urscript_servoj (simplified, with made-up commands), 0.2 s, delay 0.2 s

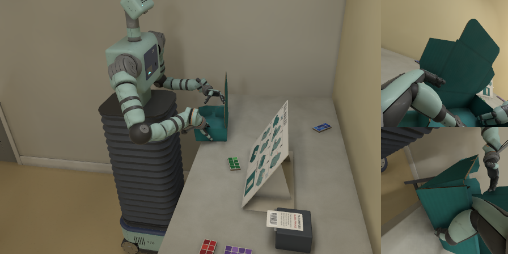R joints 27 48 -55 115 56 -52 -28, 386 -109 17, 51 -5 -86, -6 99 -9, 7, tips 12 30 103, 18 47 103, 4 51 104. L joints -11 22 -9 113 102 -45 16, 361 124 108, 6 -97 -25, -99 -3 -12, 81, tips 13 10 103, 18 -86 105, 3 -89 105. Torso joints 347. Base. Camera 687 -1552 922, -24 84 -49, 97 23 -7
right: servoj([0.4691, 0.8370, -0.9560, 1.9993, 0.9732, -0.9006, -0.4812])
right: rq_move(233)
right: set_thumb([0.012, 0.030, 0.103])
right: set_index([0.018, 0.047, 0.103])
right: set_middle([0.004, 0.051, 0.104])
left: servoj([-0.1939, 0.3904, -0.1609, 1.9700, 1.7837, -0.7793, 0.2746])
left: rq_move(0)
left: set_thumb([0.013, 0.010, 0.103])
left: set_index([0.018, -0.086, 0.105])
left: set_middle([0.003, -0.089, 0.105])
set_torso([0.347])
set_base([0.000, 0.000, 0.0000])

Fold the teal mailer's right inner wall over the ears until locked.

right: servoj([0.4399, 0.8413, -0.9507, 1.9815, 0.9435, -0.8208, -0.5306])
right: rq_move(239)
right: set_thumb([0.014, 0.033, 0.103])
right: set_index([0.018, 0.050, 0.104])
right: set_middle([0.003, 0.051, 0.105])
left: servoj([-0.1855, 0.3628, -0.1626, 1.9038, 1.8172, -0.7795, 0.2137])
left: set_index([0.018, -0.089, 0.104])
